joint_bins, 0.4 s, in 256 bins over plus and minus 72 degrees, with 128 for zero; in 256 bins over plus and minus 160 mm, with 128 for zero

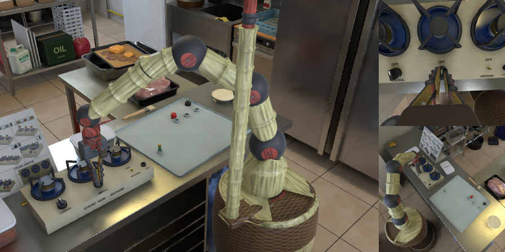R joints -54 20 29 81 0 49 46, 395 500 997, 1 1 -100, 13 -99 0, 9. Torso joints 255. Camera -733 832 1960, 70 -46 -54, -55 -84 1

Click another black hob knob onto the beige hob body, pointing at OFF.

128 126 127 128 128 130 128 0 128
